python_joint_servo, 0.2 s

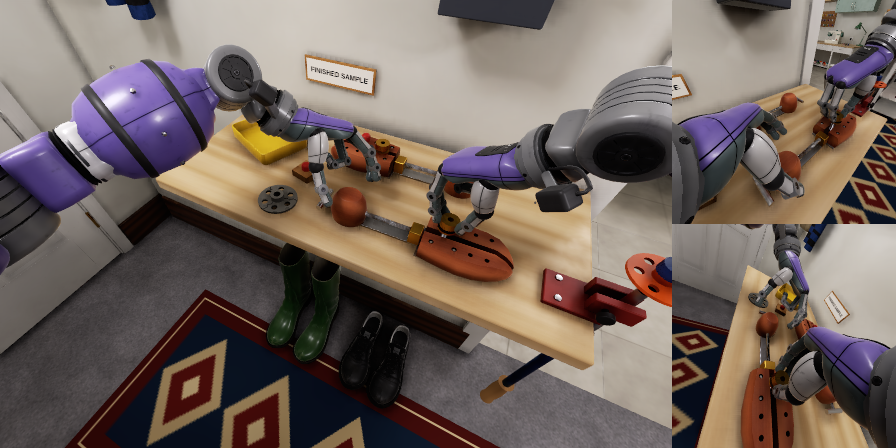R joints 132 52 -109 116 -100 42 -158, 502 -93 72, 0 2 -100, 67 74 1, 17, tips 15 29 124, 24 61 126, 7 61 125, -10 43 55. L joints 95 41 -63 85 104 -61 2, 548 59 70, -38 -43 -82, -75 67 0, 78, tips 15 0 124, 24 -93 125, 6 -93 125, -10 -40 66. Torso joints 378. Base. Camera 179 14 404, 65 12 -75, 18 -98 0
right.servo_j([2.306, 0.902, -1.909, 2.019, -1.748, 0.730, -2.765])
right.gripper.move(0.017)
right.move_thumb(0.015, 0.029, 0.124)
right.move_index(0.024, 0.061, 0.126)
right.move_middle(0.007, 0.061, 0.125)
right.move_ring(-0.010, 0.043, 0.055)
left.servo_j([1.652, 0.709, -1.094, 1.478, 1.819, -1.069, 0.027])
left.gripper.move(0.078)
left.move_thumb(0.015, 0.000, 0.124)
left.move_index(0.024, -0.093, 0.125)
left.move_middle(0.006, -0.093, 0.125)
left.move_ring(-0.010, -0.040, 0.066)
torso.move(0.378)
base.move(0.000, 0.000, 0.000)

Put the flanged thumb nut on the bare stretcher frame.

right.servo_j([2.296, 0.902, -1.911, 2.018, -1.758, 0.721, -2.763])
right.gripper.move(0.002)
right.move_thumb(0.017, 0.051, 0.117)
right.move_index(0.022, 0.050, 0.122)
right.move_middle(0.006, 0.050, 0.121)
left.move_ring(-0.010, -0.040, 0.065)
